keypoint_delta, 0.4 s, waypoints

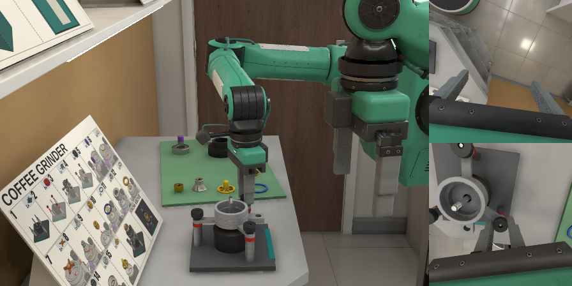R 57 480 991, 0 100 0, -29 0 96, 25. L 170 256 556, 0 100 0, 13 0 -99, 110. Camera 1457, -1 34 94, 100 3 0

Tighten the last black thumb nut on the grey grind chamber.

R501501500474500527526500472 L501500500500500500499500499
